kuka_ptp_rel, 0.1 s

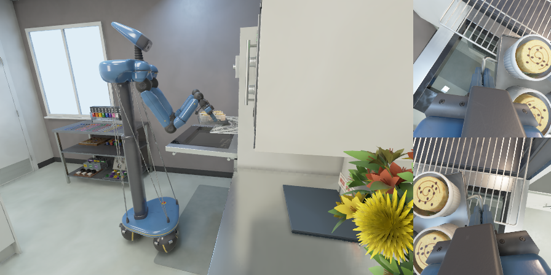R joints -4 21 119 -1 -107 2, 592 -169 301, 56 0 -83, 1 -100 1, 8. L joints -13 23 118 -7 -107 8, 592 146 300, 57 -2 -82, -1 -100 1, 8. Torso joints 830. Base. Camera 357 -1763 663, 10 95 -30, 99 -11 -2

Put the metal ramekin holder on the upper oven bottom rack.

R: PTP_REL {A1 -0.73, A2 0.84, A3 -1.45, A4 -1.49, A5 0.50, A6 0.71}
R: GRIP(0.4)
L: PTP_REL {A1 0.98, A2 1.20, A3 -2.49, A4 1.68, A5 1.45, A6 -0.72}
L: GRIP(0.0)
SET_base({forward -0.1, left -0.1, turn_left -0.05})
